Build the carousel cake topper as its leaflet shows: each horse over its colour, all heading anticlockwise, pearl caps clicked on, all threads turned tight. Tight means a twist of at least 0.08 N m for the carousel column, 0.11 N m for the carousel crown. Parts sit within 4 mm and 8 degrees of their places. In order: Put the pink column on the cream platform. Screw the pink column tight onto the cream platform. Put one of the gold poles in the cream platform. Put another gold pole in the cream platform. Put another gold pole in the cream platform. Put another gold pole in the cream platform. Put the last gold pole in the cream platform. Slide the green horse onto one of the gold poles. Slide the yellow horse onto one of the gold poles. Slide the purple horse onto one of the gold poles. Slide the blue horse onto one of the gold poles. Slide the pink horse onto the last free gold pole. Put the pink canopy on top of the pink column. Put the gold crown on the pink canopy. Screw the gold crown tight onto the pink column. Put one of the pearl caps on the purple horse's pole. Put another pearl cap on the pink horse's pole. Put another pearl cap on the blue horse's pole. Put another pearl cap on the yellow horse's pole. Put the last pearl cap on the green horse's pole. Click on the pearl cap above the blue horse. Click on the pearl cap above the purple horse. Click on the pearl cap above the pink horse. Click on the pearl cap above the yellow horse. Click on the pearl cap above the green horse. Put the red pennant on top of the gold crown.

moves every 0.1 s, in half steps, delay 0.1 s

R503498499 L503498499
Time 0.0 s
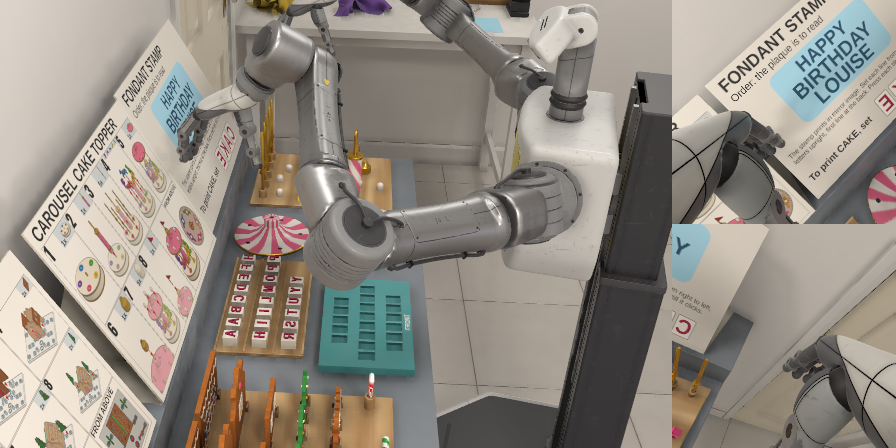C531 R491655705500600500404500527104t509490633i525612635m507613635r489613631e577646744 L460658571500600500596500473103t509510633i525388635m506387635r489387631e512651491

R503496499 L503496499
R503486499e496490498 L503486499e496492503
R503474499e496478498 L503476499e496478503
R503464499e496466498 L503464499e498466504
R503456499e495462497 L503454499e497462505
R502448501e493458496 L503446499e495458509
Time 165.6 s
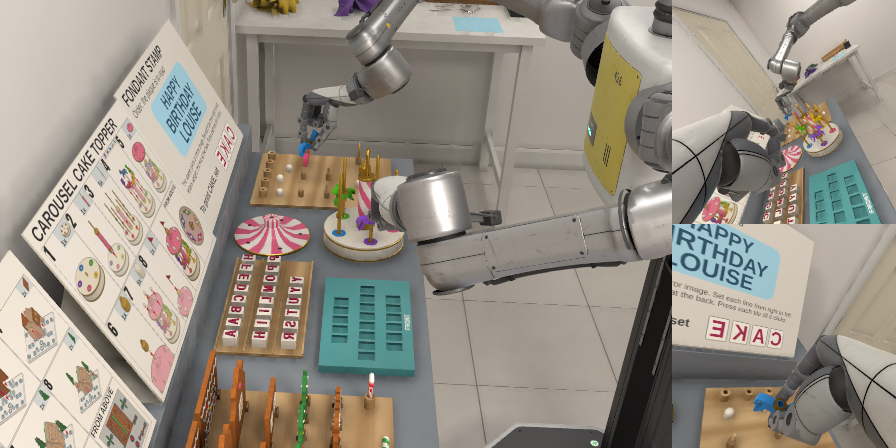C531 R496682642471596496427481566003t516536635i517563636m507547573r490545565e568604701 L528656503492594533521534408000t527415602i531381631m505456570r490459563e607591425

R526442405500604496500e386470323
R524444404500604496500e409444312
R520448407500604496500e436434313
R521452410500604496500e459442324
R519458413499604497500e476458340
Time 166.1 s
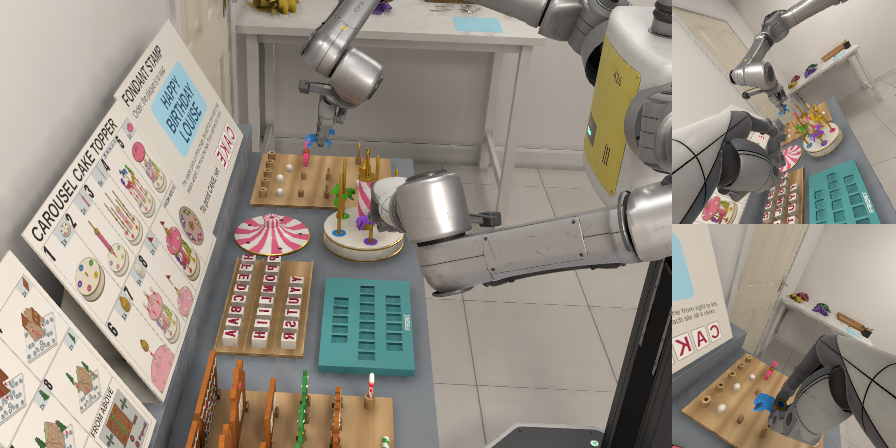C531 R503668617483597520516483597003t516535635i517563636m507547573r490545565e543591651 L528656503493594533521534408000t527415602i531381631m505456570r490459563e607591425

R521464414498604499500e488474357
R523468411497598501500e497482373
R525470407496590503500e499498396
R524472413496570503500e499514428
R522478430497544501500e499516448
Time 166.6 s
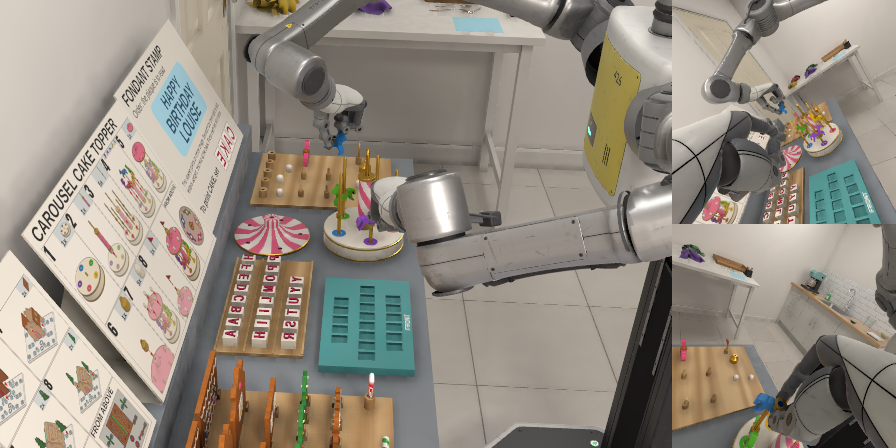C531 R509660594501597525581485557003t516535635i517563636m507547573r490545564e542587624 L528656503492594533521534408000t527415602i531381631m505456570r490459563e607591425

R517486457497522501500e501508467
R509494482497510501500e500504482
hold
hold
hold
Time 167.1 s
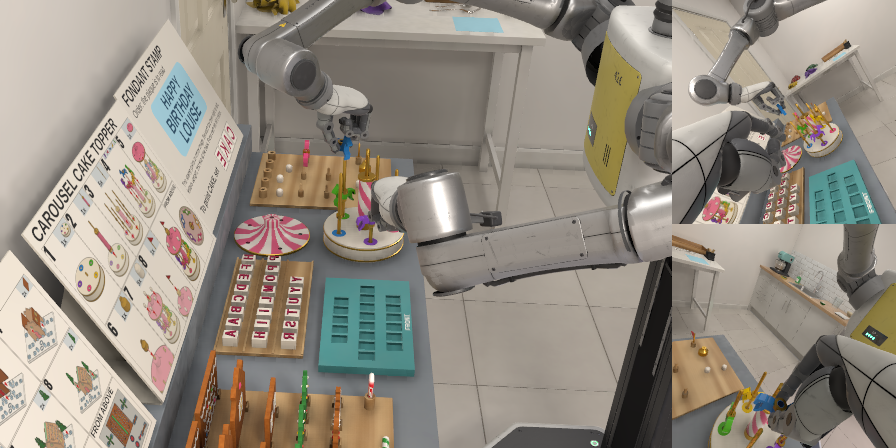C531 R511658588504597523586485548003t516535635i517563636m507547573r490545564e542587620 L528656503492594533521534408000t527415602i531381631m505456570r490459563e607591425

R504498502
R504502502
R504522502
R504544502499498502500
R504554502
R504550502
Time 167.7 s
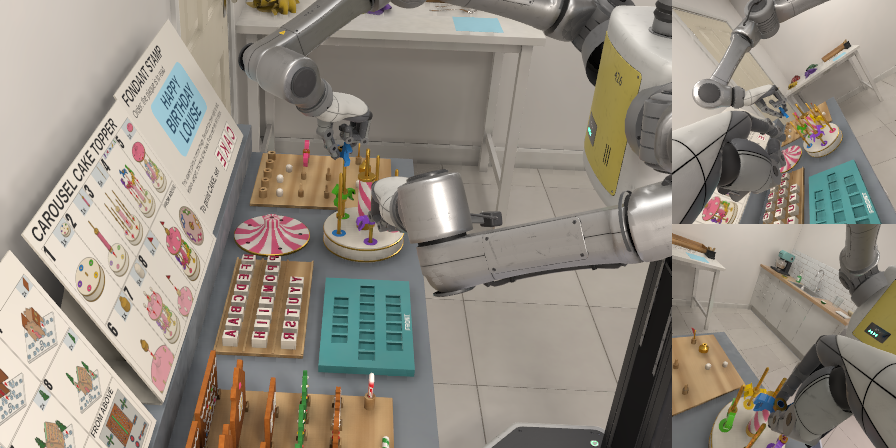C531 R511664588503597523586486549003t516535635i517563636m507547573r490545564e541591620 L528656503492594533521534408000t527415602i531381631m505456570r490459563e607591425

R504540502
R505530503
R504530502503500499500
R503538504505500496500
R502548501505500494500
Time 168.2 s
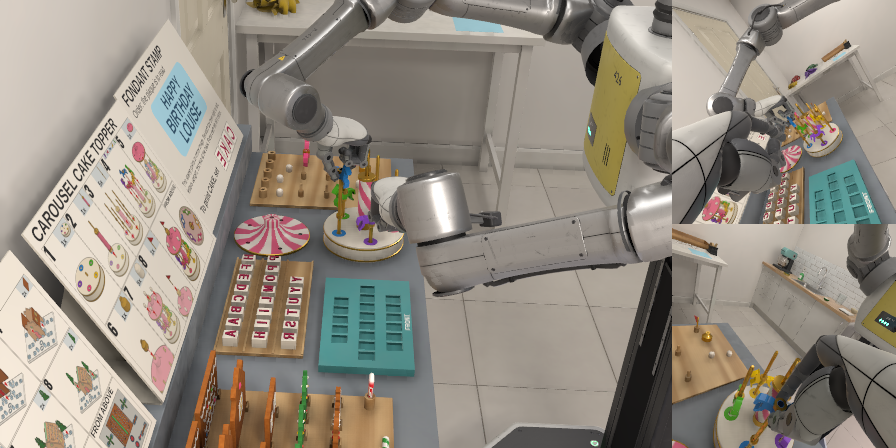C531 R511675588504597524586484549003t516535635i517563636m507547573r490545564e540599618 L528656503492594533521534408000t527415602i531381631m505456570r490459563e607591425

R502556501505498494500
R502558501505498494500
R504556502505500496500
R504546502
R504534505
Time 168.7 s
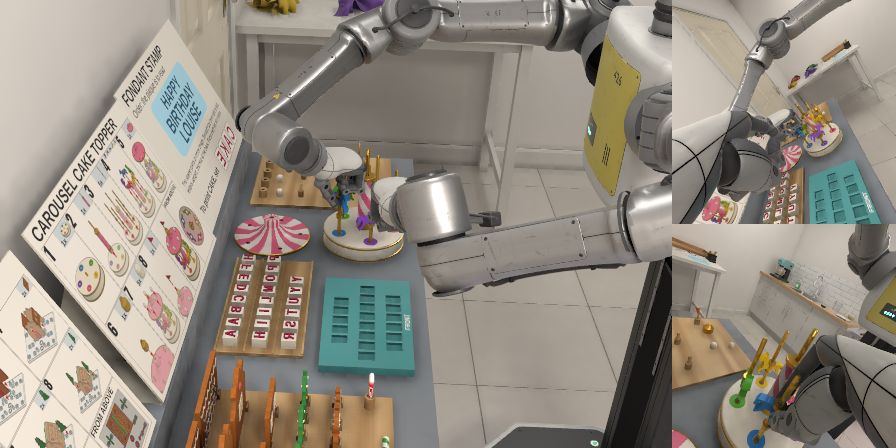C531 R511689588509595529585477548003t516536635i517563636m507547573r490545564e539613612 L528656503492594533521534408000t527415602i531381631m505456570r490459563e607591425

R503516504
hold
R504498502
hold
hold
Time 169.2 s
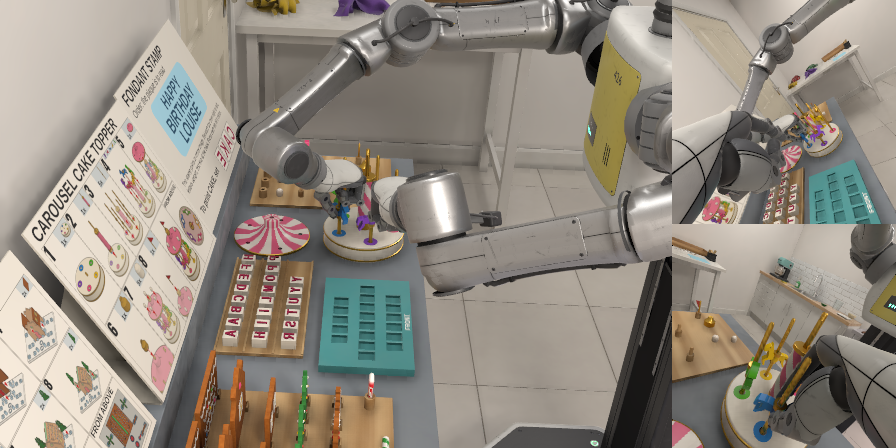C531 R511692588509595529585478548003t516536635i517563636m507547573r490545564e539614612 L528656503492594533521534408000t527415602i531381631m505456570r490459563e607591425

Rt501506499i501495499m500500499r500500499
Rt500502500i500498500
Rt500499500i500501500m500500501r500500501
Rm500500501r500500501
Ri500501499
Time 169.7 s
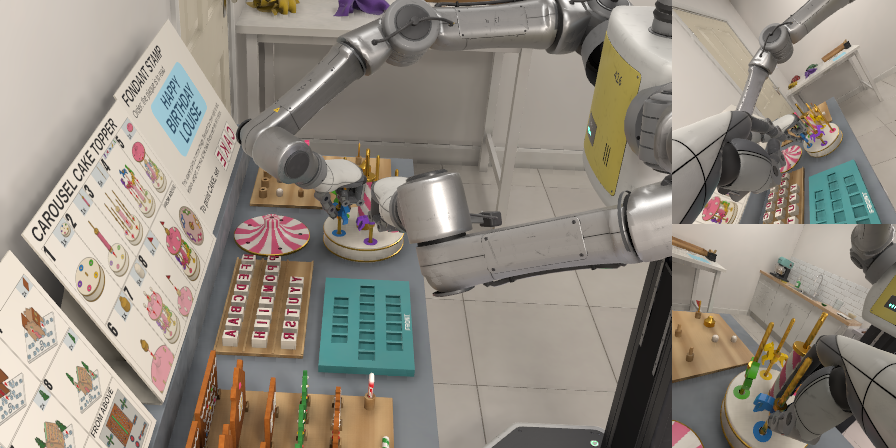C531 R511692588509595529585478548006t516534635i517564636m507547573r490545565e539614612 L528656503492594533521534408000t527415602i531381631m505456570r490459563e607591425

Rt500499500
Rt499497500i499503500
Rt499494499i499507500m500500502r500499502
Rt499496499i499506500r500499504
Rt500499500m500500502r500499505
R504494502t500502500i500501500m500500502
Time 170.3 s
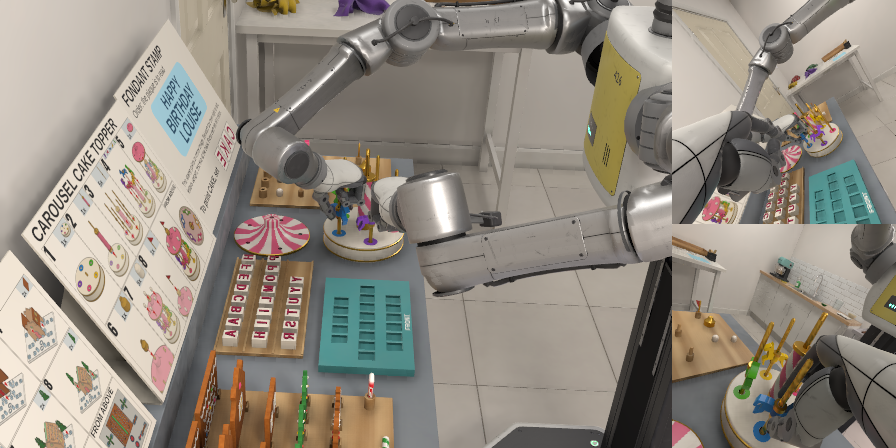C531 R511692588509595529585478548013t515529634i516570636m507548575r490544567e539614612 L528656503492594533521534408000t527415602i531381631m505456570r490459563e607591425

R504470502m500500502r500500502
R503438504m500500502r500500501
R503408504m500500502r500500501e504438502
R504394505i500499500m500500502e509422496
R504398506500494500500m500500502e514418489
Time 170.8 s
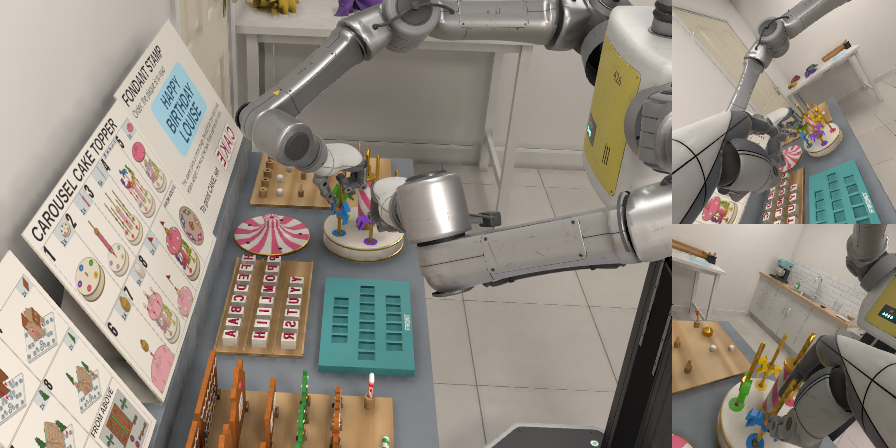C531 R511679588508595529585478548012t515531634i516571636m507547578r490544571e540601614 L528656503493594533521534408000t527415602i531381631m505456570r490459563e607591425

R501416516501484498500m500500502e517428488
R496446543501462498500e517432502
R492470572500438500500
R490488598500416500500
R488500617502404501500
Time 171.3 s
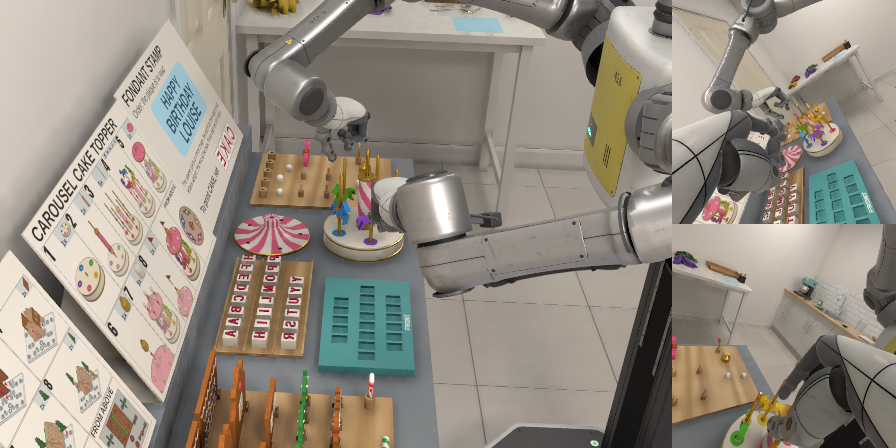C531 R510664596501595530570478568011t515531634i516570636m507547580r490544571e544584616 L528656503493594534521534408000t527415602i531381631m505456570r490459563e607591425

R484510629502398501500
R482518637502398501500e529444616
R480526640501398498500e529468645
R479534642500400500500e537492674
R480538640500400500500e555518701
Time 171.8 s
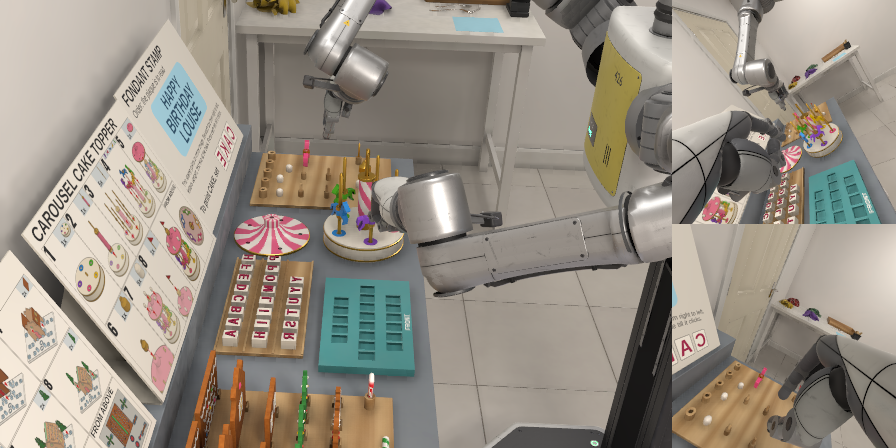C531 R503668631477596518484478596011t515531634i516570636m507547580r490544571e553566652 L528656503492594534521534408000t527415602i531381631m505456570r490459563e607591425

R480542636499398502500e582544723
R481546630498396504500e612566725
R483550622498396504500e635584708
R485552609498400504500e635590667
R486554598500406504500e609584616
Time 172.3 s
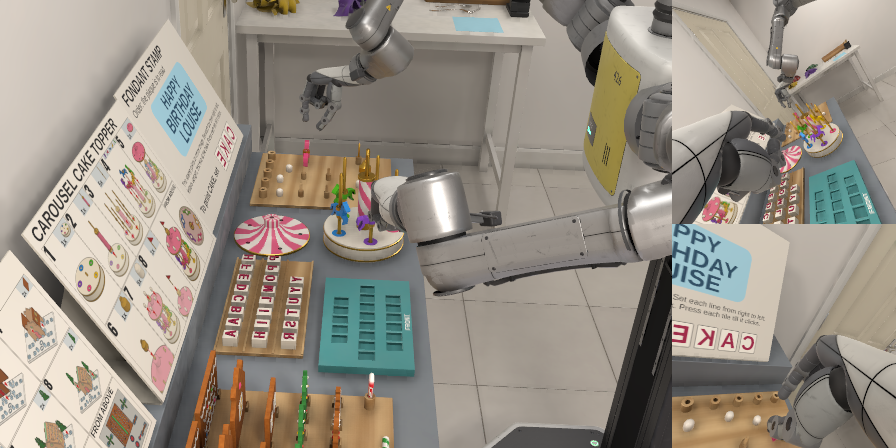C531 R496680662473596492415479548011t515531634i516570636m507547580r490544571e580581703 L528656503492594533521534408000t527415602i531381631m505456570r490459563e607591425

R490558582500428504500e564574568
R492562561497454505500e521562533
R495560536e503560520
R501558516499494502500e500568518
R504548506499500502500e503566517
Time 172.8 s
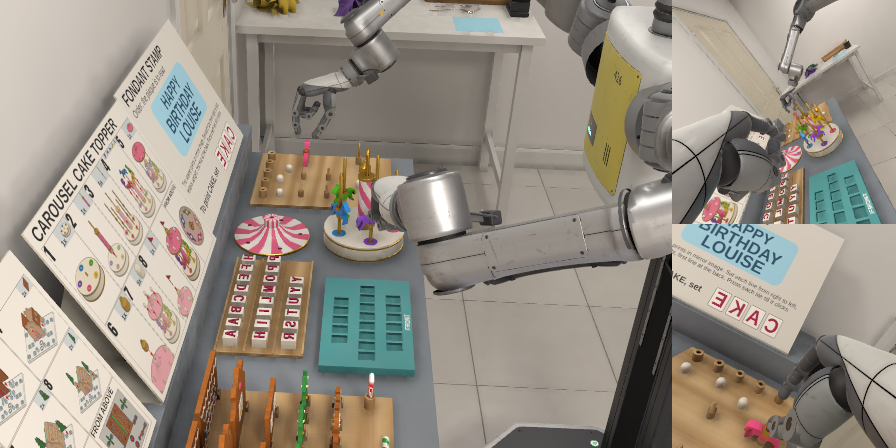C531 R494696676477595481403478506011t515531634i516570636m507547580r490544571e588597714 L528656503492594533521534408000t527415602i531381631m505456570r490459563e607591425

R503542504499500502500e503556513
R502536501e500550509
R502530501
R502516501
hold
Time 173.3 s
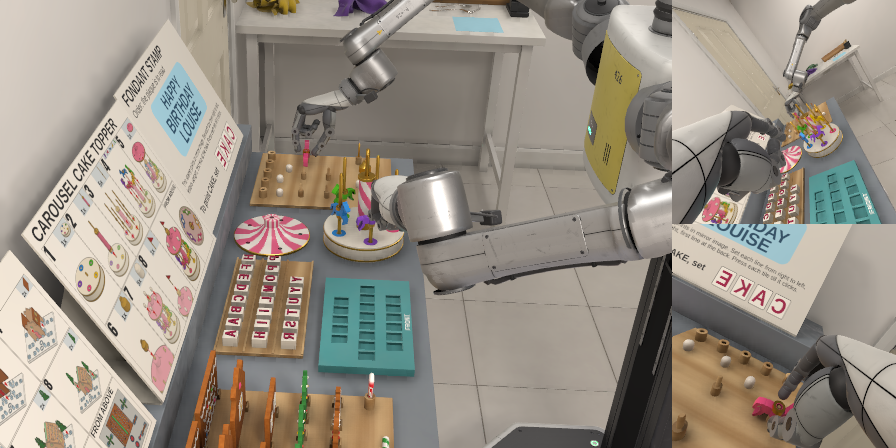C531 R494705677477595481403478505011t515531634i516570636m507547580r490544571e588607716 L528656503492594533521534408000t527415602i531381631m505456570r490459563e607591425

hold
hold
Rt500501500i500498500
Rt501504500i501494500
R503500499
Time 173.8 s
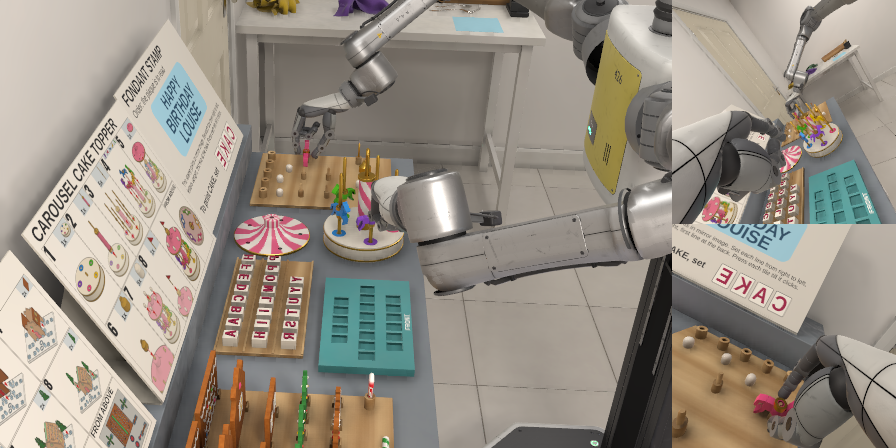C531 R494706677477595481403477505011t515531634i517570636m507547580r490544571e589607716 L528656503492594533521534408000t527415602i531381631m505456570r490459563e607591425

Rt501504500i501494500
Rt500504500i500494500
Rt500501500i500497499
Rt500505498i500494497m500500498r500500498
Rt500505498i501494497m500500496r500500497
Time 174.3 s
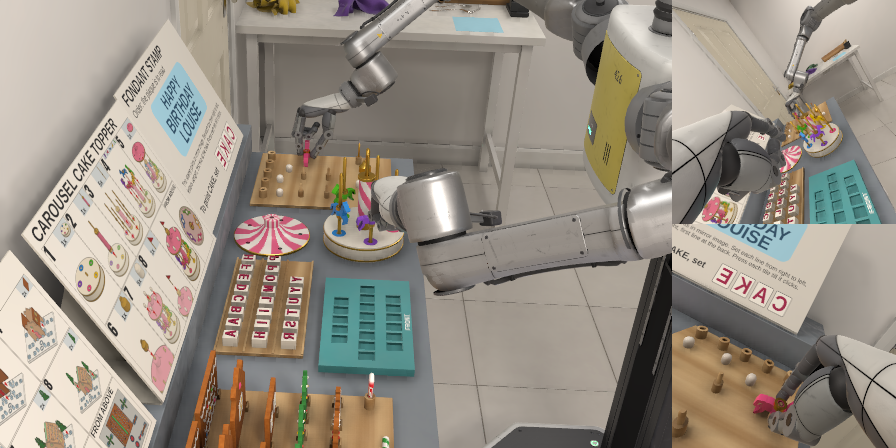C531 R494706677477595481403477505005t516535635i517564636m507547580r490544571e589607716 L528656503492594533521534408000t527415602i531381631m505456570r490459563e607591425

R503494499t500507498i501492498r500500497e500504500
R503472499t500506499m500500497r500500497e506488501
R503448499t500506499m500500497r500500497
R504440497t500506499m500500497r500500497
R508446488
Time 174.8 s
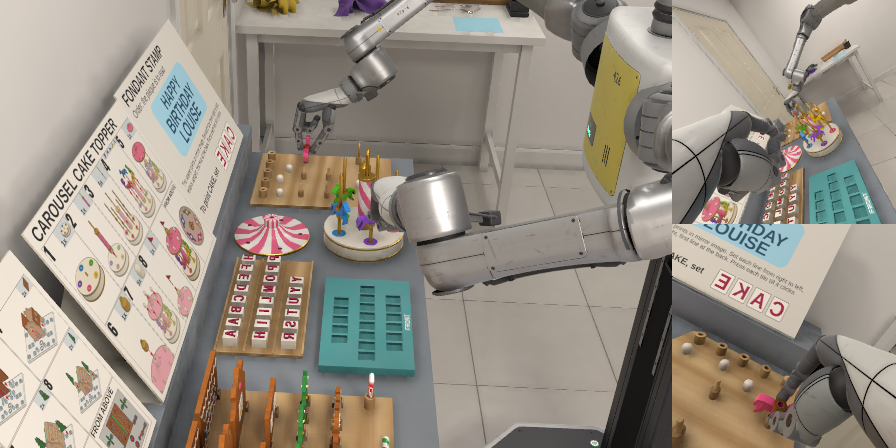C531 R494701677477595481403477505004t516535634i517563636m507548575r490544566e590604717 L528656503492594533521534408000t527415602i531381631m505456570r490459563e607591425

R521456468t500507498m500500497r499501498
R534460441499502497500
R548456414500502496500
R558446395500502496500
R560440387502502496500e489478490
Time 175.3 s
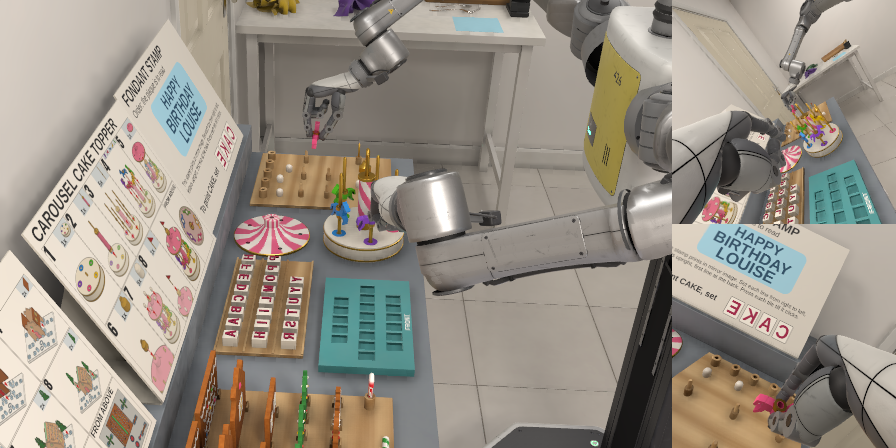C531 R501687663478596481403479507004t516535634i517562636m507548571r489545564e595597717 L528656503493594533521534408000t527415602i531381631m505456570r490459563e607591425

R560440387502502496500e477476484
R558438386500502496500e466474478
R558438386500502496500e453474469
R557438388501502494500
R558440386501502494500
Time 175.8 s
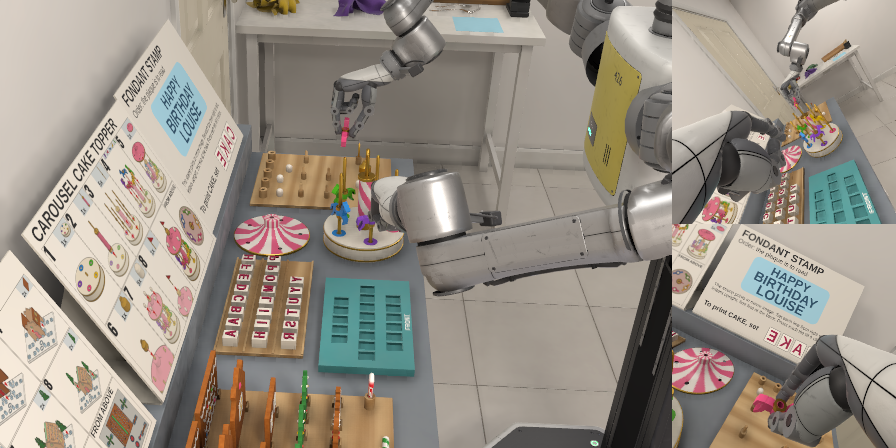C531 R515674638479596482402481509004t516535634i517562636m507548571r489545564e589592714 L528656503493594533521534408000t527415602i531381631m505456570r490459563e607591425

R558446381501502494500
R559454380500502496500t500507498i501494498e406470416
R558462381500502496500t500507498e400470400
R557470388t500507498e405474391
R546480409t500507498
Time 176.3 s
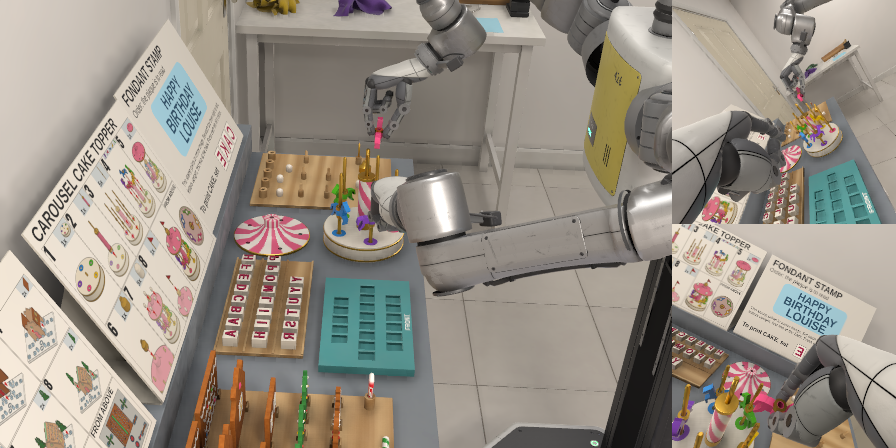C531 R531660606483597483402485511004t516535634i517562636m507548571r489545564e564584690 L528656503493594533521534408000t527415602i531381631m505456570r490459563e607591425

R534490437t500507498
R520494470t500507498
R511498492t500507498
Rt500507498
Rt500507499
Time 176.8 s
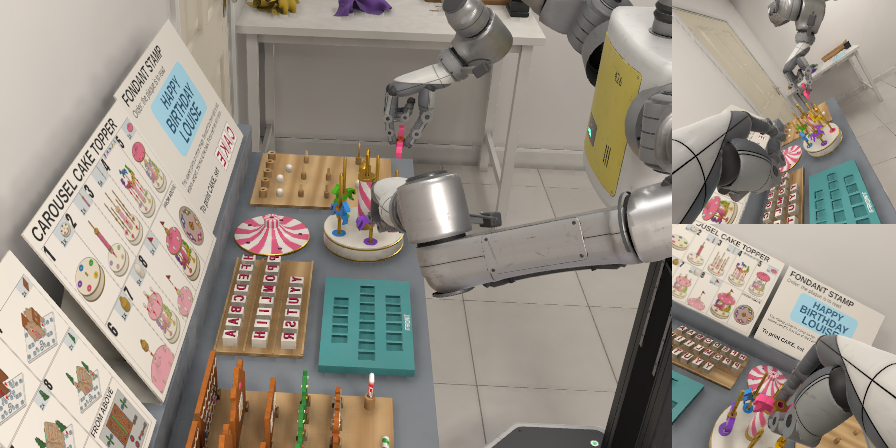C531 R537658594483597483402485511004t516535634i517562635m507548571r489545564e558582680 L528656503492594533521534408000t527415602i531381631m505456570r490459563e607591425

R500502500t500507499
R500522500501502498500t500507498
R500544500500502496500t500507498
R501554503500502496500t500507498
R501550503t500507498
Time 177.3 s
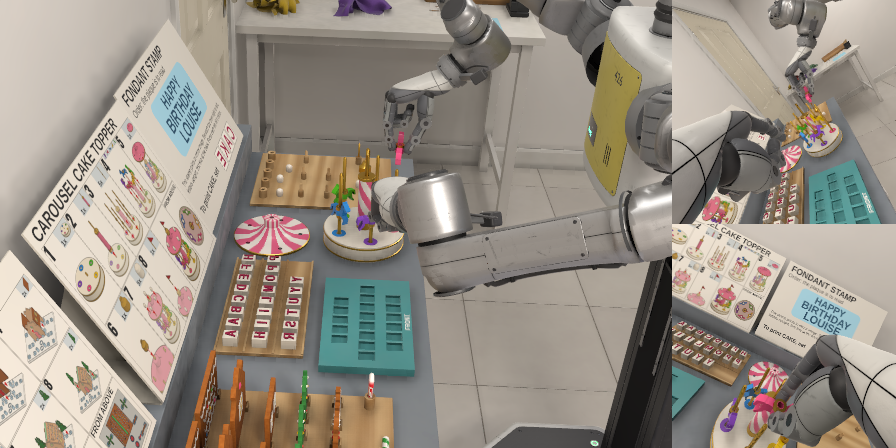C531 R537664594485598483402487512004t516535634i517562635m507548571r489545564e554588678 L528656503492594533521534408000t527415602i531381631m505456570r490459563e607591425

R503540504500502500500t500507498
R504530502t500507498i501495499
R504532500500500504500t500507498
R504538502499500511500t500507498
R504548502498500513500t500507498i501494498e480546481
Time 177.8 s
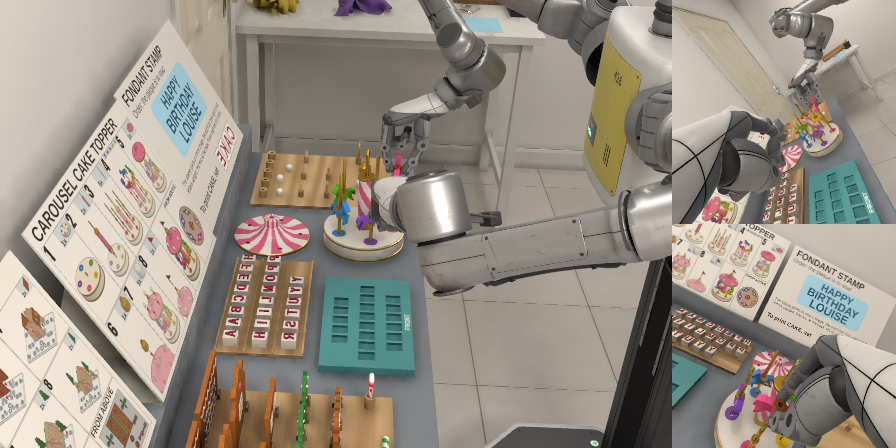C531 R537675594484597484402486513004t516535634i517563636m507548571r489545564e551596676 L528656503492594533521534408000t527415602i531381631m505456570r490459563e607591425

R504554502498502513500t500507498e479554480
R505560503499502511500t500507498e480558483
R505558503498500508500t500507498
R504546502t500507498
R504532502t500507498
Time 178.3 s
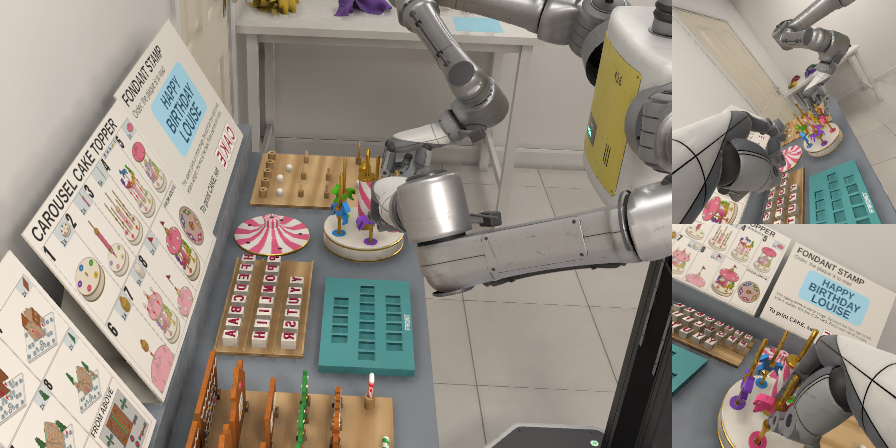C531 R537689594476595482403478513004t516535634i517563636m507548571r489545564e547609672 L528656503492594533521534408000t527415602i531381631m505456570r490459563e607591425

R504518502t500507498
Rt500507498
Rt500507498
Rt500506499i501493498
Rt500506499
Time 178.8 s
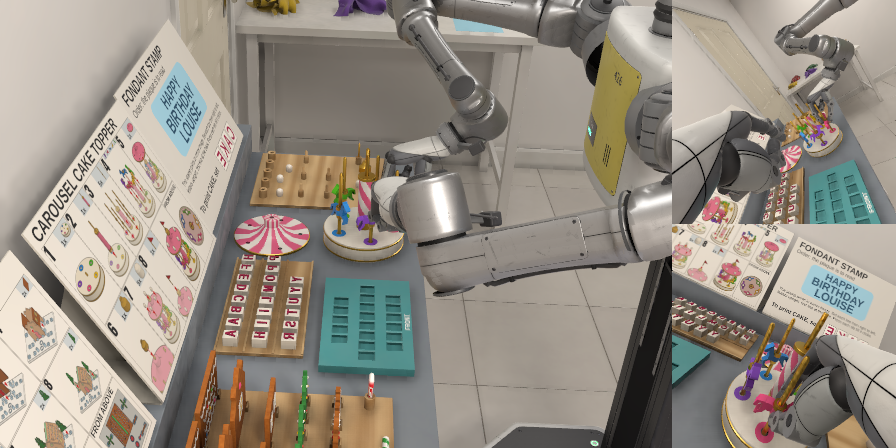C531 R537692594476595482403478513004t516535634i517563636m507548571r489545564e546612672 L528656503492594533521534408000t527415602i531381631m505456570r490459563e607591425

Rt500507498
R501498503t500507498
R500498504t500507498
Rt500507498
Rt500507498
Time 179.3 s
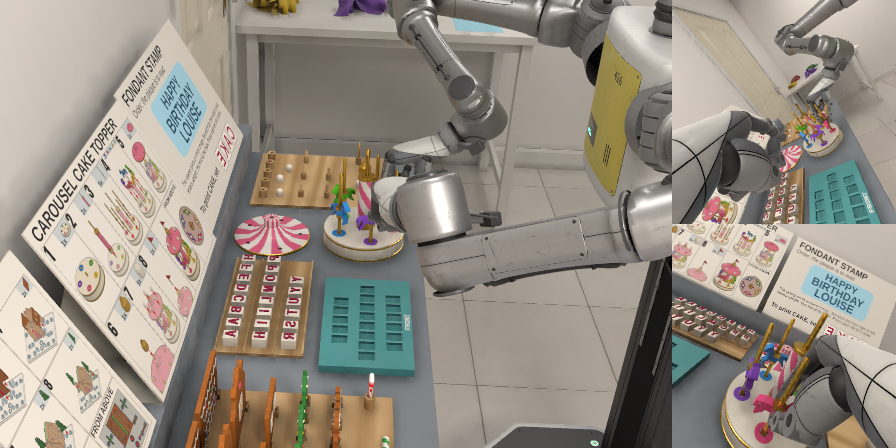C531 R537692594476595482403478513004t516535634i518563636m507548571r489545564e546611672 L528656503492594533521534408000t527415602i531381631m505456570r490459563e607591425

Rt500507498
Rt500507498
Rt500503499i500497499
Rt500500501i500499500
Rt500499500i500501500
R504500502i500501500
Rt500499499
Ri500501500
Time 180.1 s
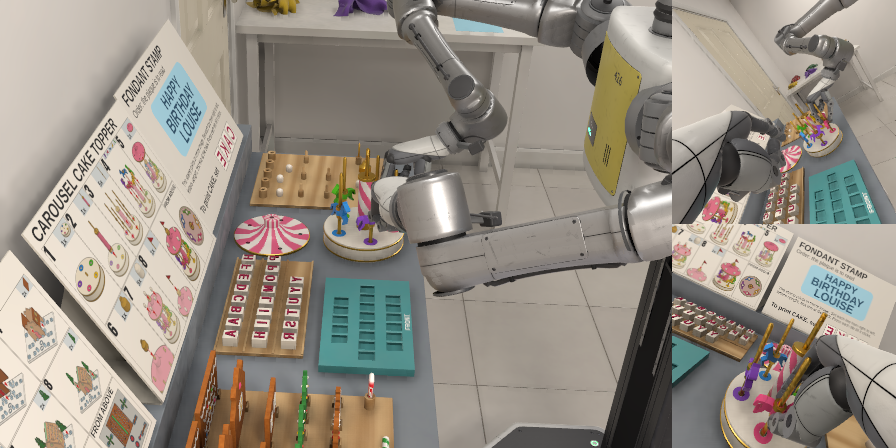C531 R537692595476595482403478513006t516533634i517564636m507548571r489545564e547612672 L528656503492594533521534408000t527415602i531381631m505456570r490459563e607591425

Rt499495500i499506500
Rm500500502r500499504
Rt499498500r500499506
Rt500501500m500500502
R502486501m500500502r501500504
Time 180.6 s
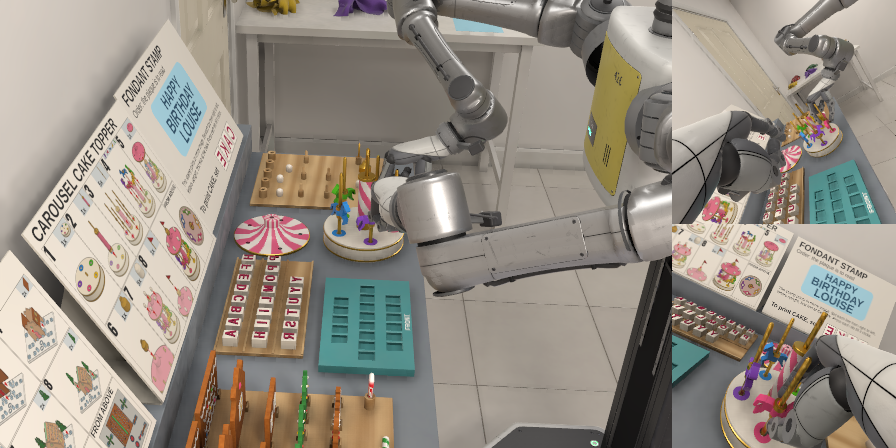C531 R537692595476595482403478513013t515530634i517570636m507548573r489544569e547612672 L528656503492594533521534408000t527415602i531381631m505456570r490459563e607591425

R502464501i500500499m499500502
R502436501m499500502
R504416502m500500502
R504404502m500500502
R504402502m500500502
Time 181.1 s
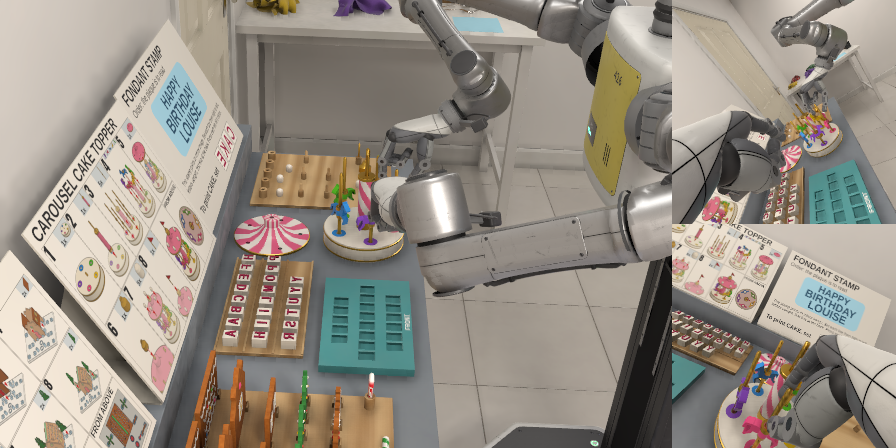C531 R537679595475595482403478513012t515531634i517570635m507547576r490544571e548602674 L528656503493594533521534408000t527415602i531381631m505456570r490459563e607591425

R502412501m500500502
R502432501m500500502
R502458501m500500502
R501482503m500500502
hold
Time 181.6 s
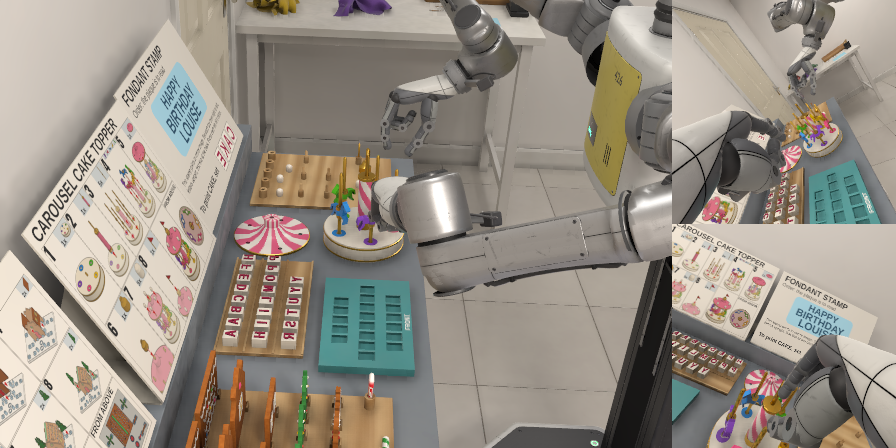C531 R537661594476595482403478513012t515531634i517570635m507547579r490544571e554586677 L528656503492594533521534408000t527415602i531381631m505456570r490459563e607591425

hold
R504498502
Rt500499500i500502501m500500501
Rt498491502i500512503m499500512
Rt496476502i503526503m498515537
Rt495469500i507534499m497545550
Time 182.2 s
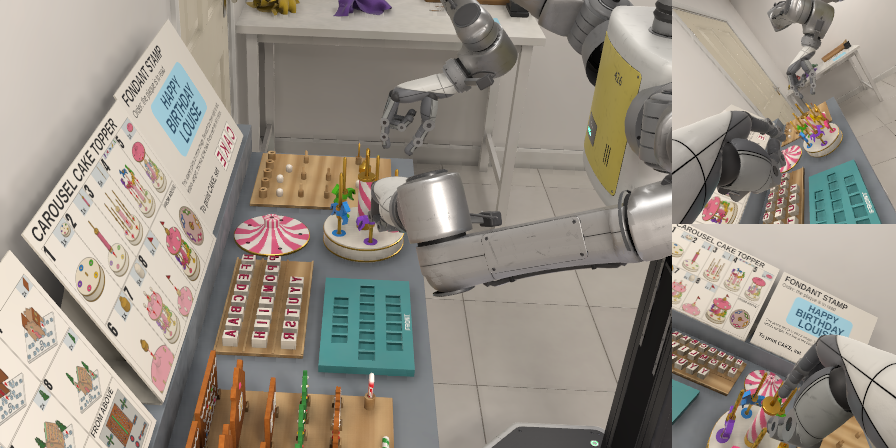C531 R537661594476595482403478513020t514526635i517578638m506546587r490544571e554586677 L528656503492594533521534408000t527415602i531381631m505456570r490459563e607591425

Rt495469497i505528497m499560540
Ri506517497m502544518
Rm503523502
Rm502511500
hold
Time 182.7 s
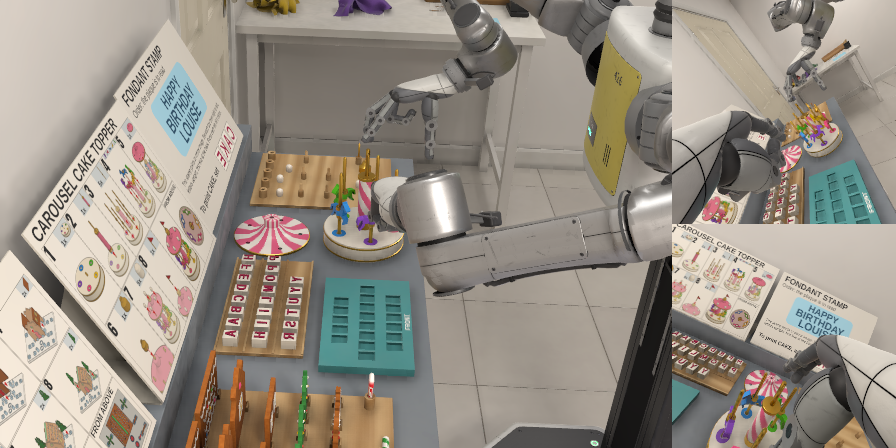C531 R537661594476595482403478513102t509491633i525611635m507607635r490544571e554586677 L528656503492594533521534408000t527415602i531381631m505456570r490459563e607591425

R491490504t501505500i500498500m500494500
R472474506504502497500t501508501i500495500m500488500
R441462510505502496500t502510501i500492500m500489500e527470523
R409464516504502493500t502510500i501495499m500491500e530476529
R385482523505502491500t502510500m500491500
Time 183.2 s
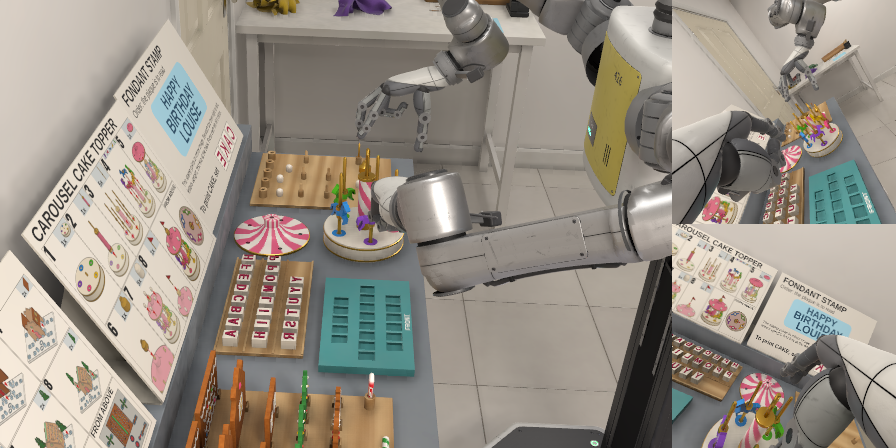C531 R528656595478596485403480514085t510500634i525602637m507600635r490544571e559582681 L528656503492594533521534408000t527415602i531381631m505456570r490459563e607591425

R375506526507502490500t502509500i500496499m500490500
R376536522507502490500t501509500i500493499m500490500
R386562516507502490500t502510500i500490500m500489500
R402586511507502490500t502510500i500490500m500495500
R416600507507504490500t501509500i500490500m500495500
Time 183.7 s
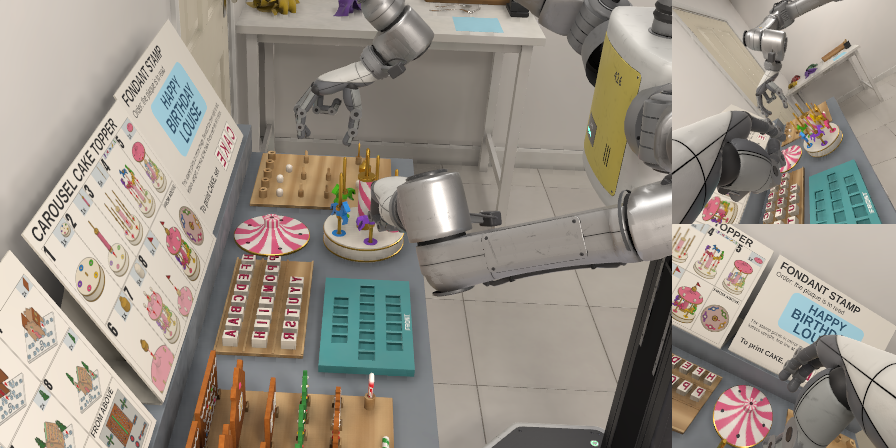C531 R498664600488599492402489514057t513515634i526592636m507584635r490544571e554590679 L528656503492594533521534408000t527415602i531381631m505456570r490459563e607591425

R428610501507504490500t500502500i500489500m500496500
R437612495508504488500t500502500i500495500
R448604492508502488500t500498500i500499500m500499500
R459588493506502492500t500505499i500499499m500498499r500500499
R472572497504502497500t500501500i500498500m500499500r500500501
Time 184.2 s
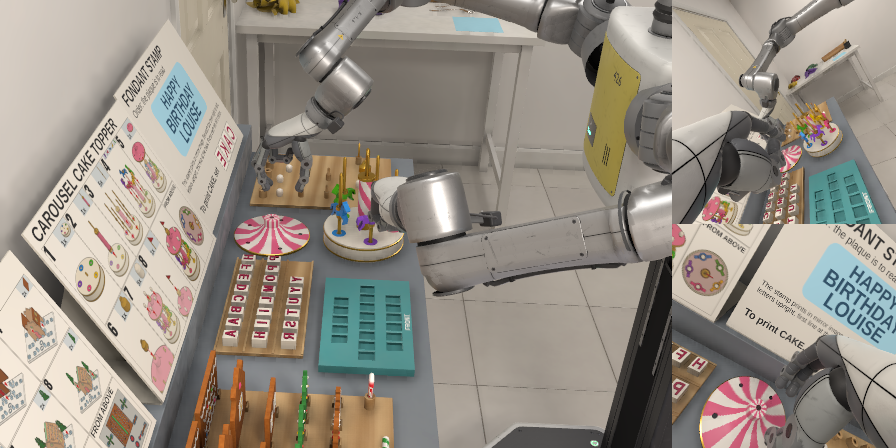C531 R481690599499600499401499517045t513520634i526582636m507580635r490544571e544607666 L528656503492594533521534408000t527415602i531381631m505456570r490459563e607591425

R488558501t500501500i500499500m500499500r499500500
R499546502t500504500i500497500m500498500r500500498
R504536502t500501500i500499500m500501500r500499500
R504524502r500500501
Rt500498500
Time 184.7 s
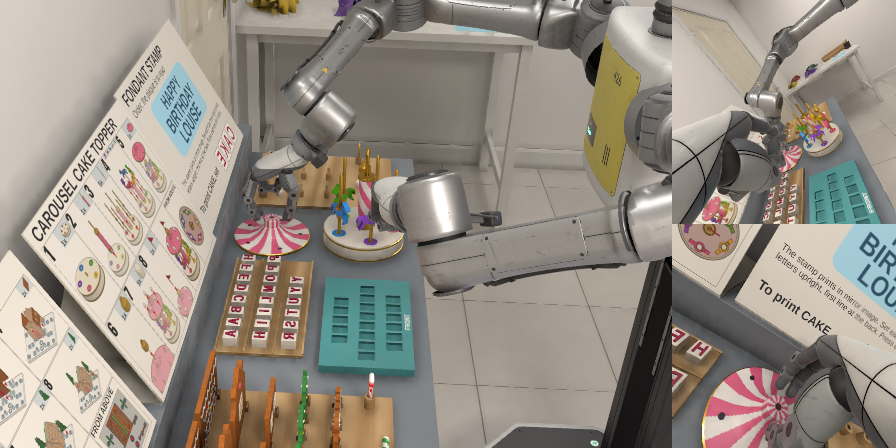C531 R478703599500600500402500517039t514524634i526579635m507579635r489543570e543614663 L528656503492594533521534408000t527415602i531381631m505456570r490459563e607591425

hold
hold
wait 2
Rt500501500i500498500m500498500
Rt501505500i500495500m500495500
hold
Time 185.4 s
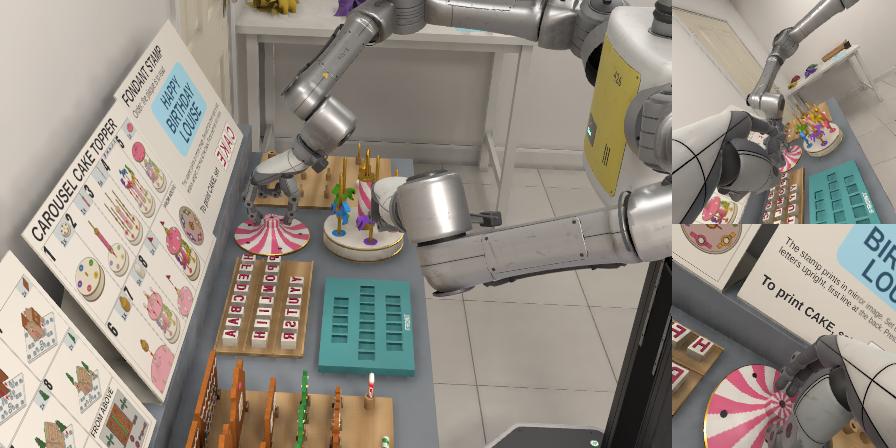C531 R478704599500600500402499517038t514523634i526577635m507578635r489544572e543615663 L528656503492594533521534408000t527415602i531381631m505456570r490459563e607591425

Ri500495500m500495500
Rt500503500i500495500m500495500
Rt500503500i500495500m500495500
Rt501503500i500495500m500495500
Rt501504500i500495500m500495500
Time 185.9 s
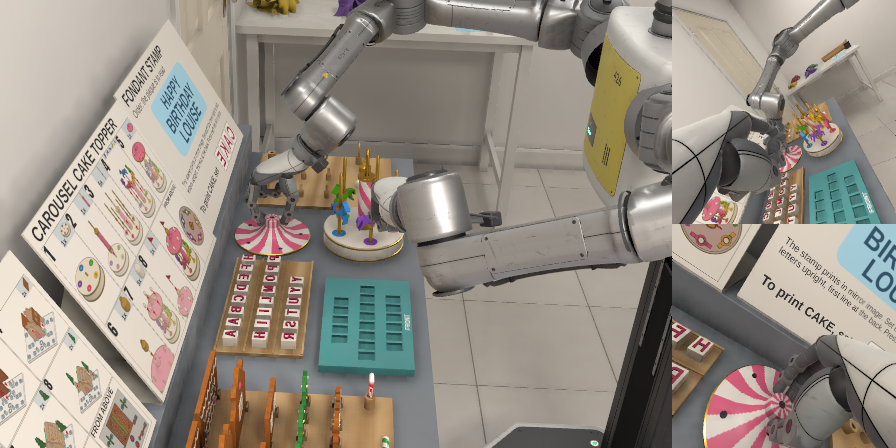C531 R478704599500600500402499517026t515528634i526570636m507571635r489544572e543615663 L528656503492594533521534408000t527415602i531381631m505456570r490459563e607591425

Rt500499500i500499500m500498500
Rt500504499i500498499m500499499r500500499
Rt501510498i499496499m500497498r500500497
Rt501514496i499495498m500495497
R502494501t501513497i499495498r500500497
R502472501t501513497i499493498m499493498r500500497
